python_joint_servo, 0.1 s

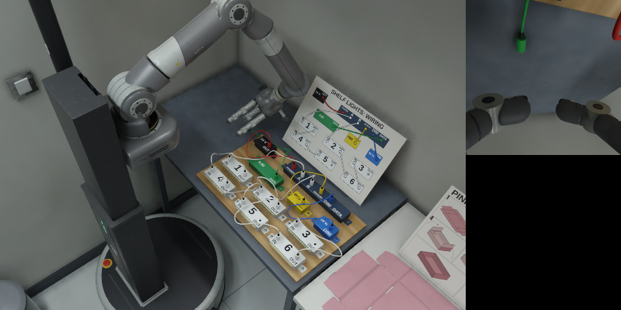R joints 5 57 -14 94 18 79 100, 524 -5 934, -31 54 -78, -94 -27 19, 23, tips 0 -24 158, 30 125 157, 0 22 160, -30 124 157. Torso joints 907. Base. Camera -321 -952 2187, 40 50 -76, 78 -63 0
arm.servo_j([0.093, 1.002, -0.236, 1.644, 0.314, 1.386, 1.754])
arm.gripper.move(0.023)
arm.move_thumb(0.000, -0.024, 0.158)
arm.move_index(0.030, 0.125, 0.157)
arm.move_middle(0.000, 0.022, 0.160)
arm.move_ring(-0.030, 0.124, 0.157)
torso.move(0.907)
base.move(0.000, 0.000, 0.000)

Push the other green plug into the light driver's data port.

arm.servo_j([0.114, 1.077, -0.219, 1.612, 0.403, 1.378, 1.787])
arm.move_index(0.030, 0.126, 0.157)
